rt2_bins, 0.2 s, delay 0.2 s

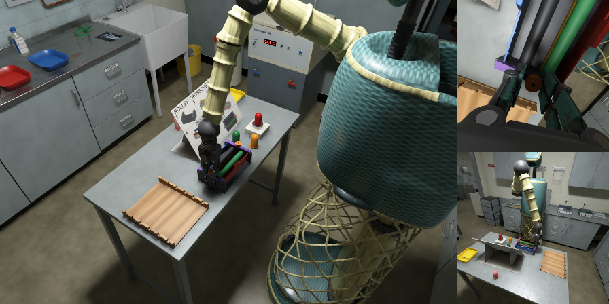R 583 145 105, 0 0 -100, -100 3 0, 35. Base. Camera 134 951 1105, 30 -65 -70, -91 -42 0

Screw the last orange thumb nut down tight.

0 128 128 128 128 128 212 176 128 128 128
